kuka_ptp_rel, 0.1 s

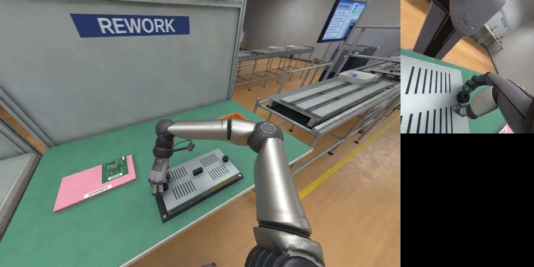R joints 111 41 72 98 -38 -80 -88, 403 -48 865, 0 0 -100, -72 69 0, 33, tips 13 16 104, 20 62 105, 5 62 105, -8 34 55. Torso joints 622. Base. Camera 127 -42 1305, 68 -36 -63, -47 -88 0

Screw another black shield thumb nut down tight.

PTP_REL {A1 -1.27, A2 -3.21, A3 1.33, A4 -2.12, A5 -2.43, A6 -5.87, A7 -8.13}
